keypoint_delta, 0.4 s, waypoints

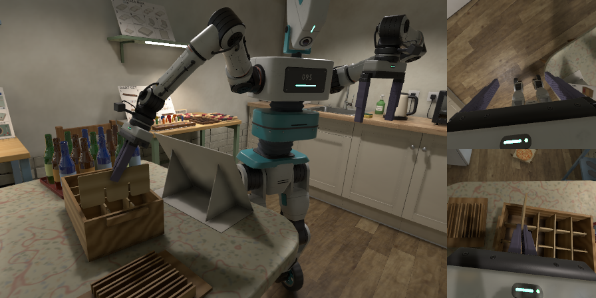R -316 317 734, -39 87 -31, -62 0 78, 4. L 477 122 813, 0 100 0, -92 0 -40, 128. Base. Camera 1250, 1 28 96, 100 -4 0

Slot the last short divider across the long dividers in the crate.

R501555500497500504502500497 L500500500 B500500500
